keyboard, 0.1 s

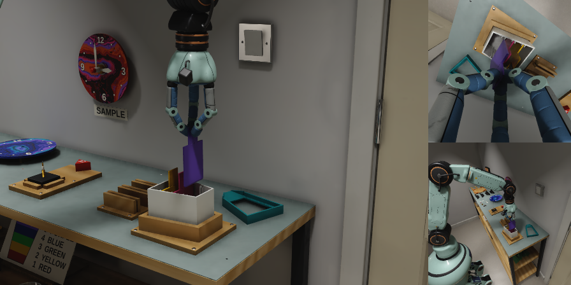R -44 256 991, -2 100 2, -82 -3 57, 0, tips 0 -8 145, 4 5 145, -5 5 145. Base. Camera 472, 0 27 96, 100 1 0

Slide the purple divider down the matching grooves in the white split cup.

> f2 z46
